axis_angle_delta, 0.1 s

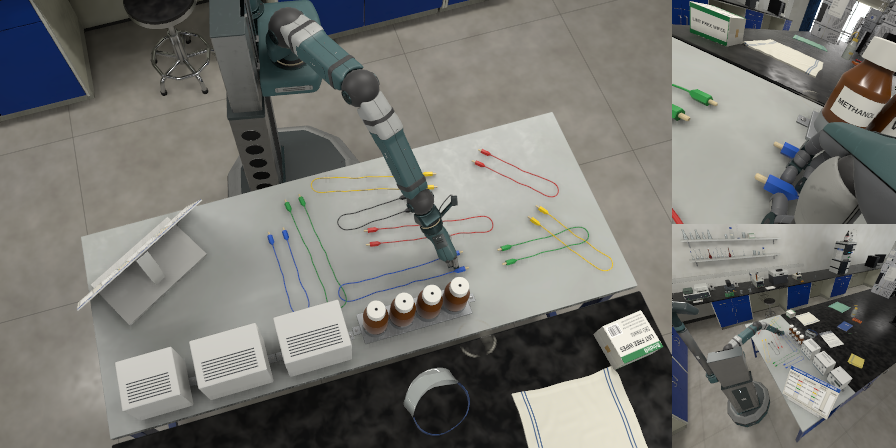R 487 -606 -4, 34 5 -94, 15 -99 0, 5, tips 18 32 106, 18 59 108, 6 43 74. Base. Camera 134 -1345 1943, 1 41 -91, 100 -8 -3

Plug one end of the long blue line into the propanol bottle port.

position: 0.0 0.1 -0.3; rotation: 0.74 0.67 -0.09 0.2; gripper: 0.4; thumb: 0.0 0.1 -0.1; index: 0.0 -0.2 -0.1; middle: 0.0 0.0 -0.2
base: 0.0 0.0 0.0
